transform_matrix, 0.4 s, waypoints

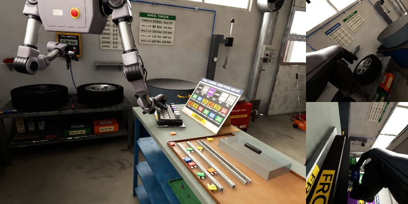R 333 -484 73, 31 -85 -43, 93 17 34, 14, tips 15 26 108, 23 65 109, 5 45 62, -12 43 56, -28 41 50. L 408 287 310, 47 8 -88, -88 10 -46, 96, tips 15 12 123, 26 -105 124, 5 -106 125, -16 -106 122, -40 -102 103. Base. Camera -1001 -590 508, 94 15 -29, 18 -98 5
right matrix: 0.220 0.925 0.309 0.333 0.501 0.165 -0.850 -0.484 -0.837 0.341 -0.427 0.073; gripper: 0.014; thumb: 0.015 0.026 0.108; index: 0.023 0.065 0.109; middle: 0.005 0.045 0.062; ring: -0.012 0.043 0.056; little: -0.028 0.041 0.050
left matrix: -0.052 -0.880 0.472 0.408 -0.992 0.101 0.079 0.287 -0.117 -0.464 -0.878 0.310; gripper: 0.096; thumb: 0.015 0.012 0.123; index: 0.026 -0.105 0.124; middle: 0.005 -0.106 0.125; ring: -0.016 -0.106 0.122; little: -0.040 -0.102 0.103
base: 0.000 0.000 0.000

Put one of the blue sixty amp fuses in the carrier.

right matrix: 0.214 0.928 0.306 0.332 0.503 0.164 -0.849 -0.484 -0.838 0.335 -0.431 0.070; gripper: 0.000; thumb: 0.019 0.045 0.100; index: 0.022 0.047 0.099; ring: -0.012 0.043 0.055
left matrix: -0.052 -0.880 0.472 0.408 -0.992 0.101 0.080 0.288 -0.118 -0.464 -0.878 0.310
